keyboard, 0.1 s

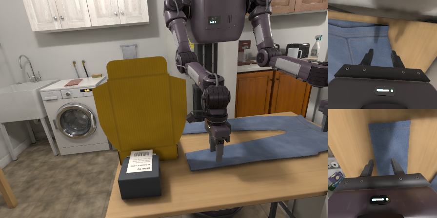R 152 389 552, 0 100 0, -10 0 100, 52. L 623 390 634, -1 100 1, 9 1 -100, 52. Base. Camera 436, -3 35 94, 100 8 0

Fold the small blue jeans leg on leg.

R> f1 s1
